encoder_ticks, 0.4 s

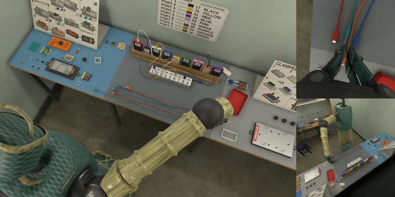R joints 115 23 -10 84 1 -29 56, 759 -540 824, 0 0 -100, 99 15 0, 12. Torso joints 744. Base. Camera 183 -372 2242, 33 19 -93, 51 -86 0
3354,2307,1932,3002,2058,1720,2686,12,744,0,0,2048

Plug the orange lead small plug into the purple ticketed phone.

3435,2331,1935,3068,2109,1807,2726,0,745,0,0,2048
